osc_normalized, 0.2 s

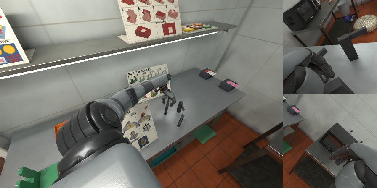R 510 -330 586, 0 0 -100, 100 0 0, 96, tips 17 -13 122, 29 106 123, 6 107 125, -18 107 121. L 608 417 120, -9 -6 -99, -62 78 1, 35, tips 16 -20 123, 26 -72 125, 6 -72 125, -13 -41 67. Base. Head 54 43. Camera 98 68 768, 43 60 -68, 81 -58 0

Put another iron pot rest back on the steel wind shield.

[0.000, 0.000, 0.000, 0.000, 0.000, 0.000, -1.00, 0.000, 0.000, 0.000, 0.000, 0.000, 0.000, 0.000, 0.000, 0.000, 0.000, 0.000, 0.000, -0.009, -0.005, -0.088, 0.000, 0.000, 0.000, 0.42, 0.000, -0.010, 0.000, -0.002, 0.020, 0.000, 0.000, 0.016, 0.000, 0.000, 0.000, 0.000, 0.000, 0.000, 0.000, 0.000, 0.000]
